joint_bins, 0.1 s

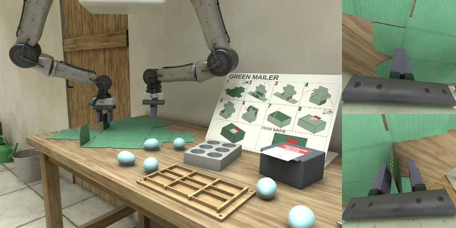R joints -18 33 -99 100 -24 -72 -65, -163 -125 46, 0 0 -100, -17 -99 0, 36. L joints 8 25 -127 109 -8 -84 -65, -117 106 74, 0 0 -100, -16 -99 0, 0. Torso joints 602. Base. Camera 1044 96 291, -98 7 -18, 8 100 0

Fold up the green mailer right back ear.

128 127 128 124 128 131 129 98 128 128 128 128 128 128 128 1 128 128 128 128
